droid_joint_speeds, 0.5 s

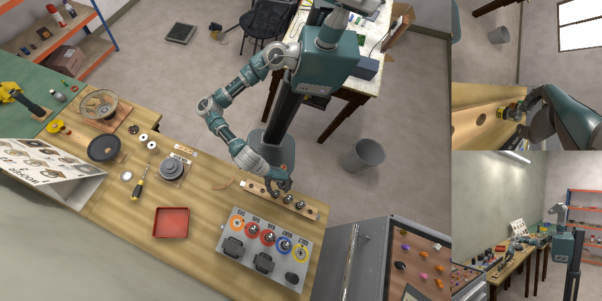R joints 39 46 -39 108 93 -65 -95, 517 -64 93, 56 33 -76, -50 87 1, 39, tips 15 20 124, 24 73 126, 6 74 126, -10 40 66, -21 39 60. Torso joints 647. Base. Camera 765 -242 891, -43 -7 -90, -18 98 1

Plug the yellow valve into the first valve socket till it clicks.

[-0.09, -0.02, -0.02, -0.06, -0.03, 0.06, -0.12, 0.70, 0.000, 0.011, 0.000, -0.001, -0.012, 0.000, 0.000, -0.012, -0.002, 0.000, 0.000, 0.000, 0.000, 0.000, 0.000, 0.000, 0.000, 0.000, 0.000]
